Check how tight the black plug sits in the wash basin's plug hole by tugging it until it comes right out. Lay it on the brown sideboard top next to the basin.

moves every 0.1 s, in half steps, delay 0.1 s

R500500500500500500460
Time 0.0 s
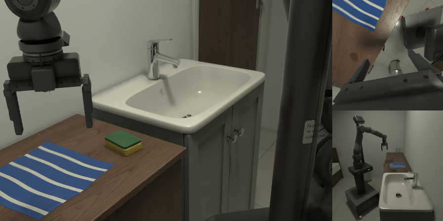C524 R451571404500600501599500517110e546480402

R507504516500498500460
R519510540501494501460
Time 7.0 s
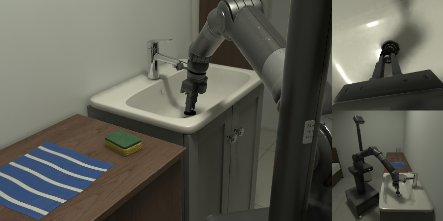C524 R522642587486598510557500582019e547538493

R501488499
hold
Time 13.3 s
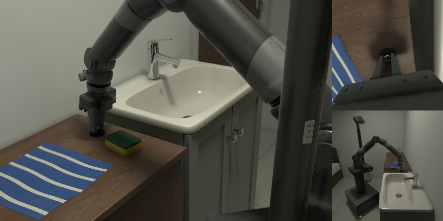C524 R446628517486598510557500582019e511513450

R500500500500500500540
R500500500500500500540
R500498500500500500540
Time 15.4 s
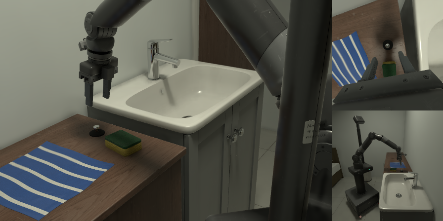C524 R449603515486598510557500582060e520502442

hold
hold
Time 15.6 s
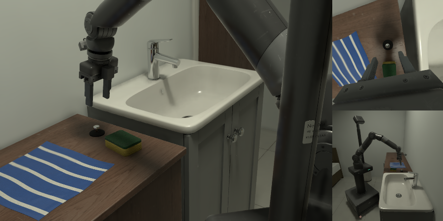C524 R449603515486598510557500582060e520502442

done
